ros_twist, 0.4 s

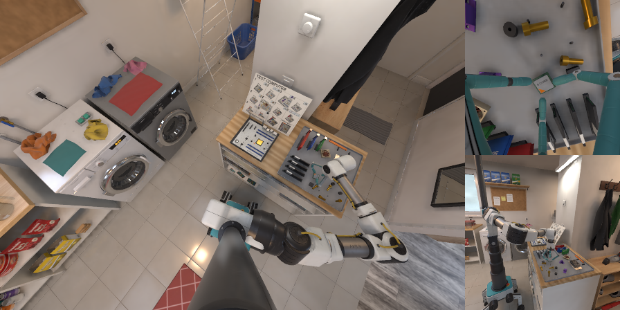R 474 -428 11, 1 0 -100, -45 89 0, 45, tips 0 -29 168, 25 14 167, -25 14 168. Base. Camera 35 9 1061, 34 14 -93, 37 -93 -1

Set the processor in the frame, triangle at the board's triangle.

twist: {linear: {x: -0.003, y: 0.001, z: -0.027}, angular: {x: 0.00, y: 0.00, z: 0.00}}
gripper: {position: 0.044}
thumb: {thumb_x: 0.000, thumb_y: 0.000, thumb_z: 0.000}
index: {index_x: 0.000, index_y: 0.000, index_z: 0.000}
middle: {middle_x: 0.000, middle_y: 0.000, middle_z: 0.000}
cmd_vel: {linear: {x: 0.000, y: 0.000}, angular: {z: 0.000}}
